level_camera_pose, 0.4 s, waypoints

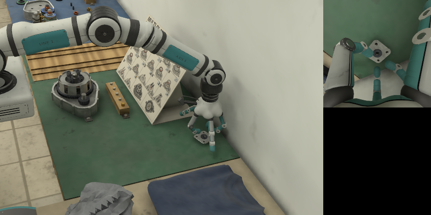R 218 1021 1293, 0 100 0, 90 0 44, 38, tips 0 -27 132, 112 -37 129, 16 22 132, -16 22 132, -112 -36 130. Base. Camera 1859, 3 58 81, 100 -6 0
R554755573500600500590500544038t500500500i500500500m500500500r500500500l500500500 B500500500

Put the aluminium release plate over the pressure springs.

R555763573500600500590500545039
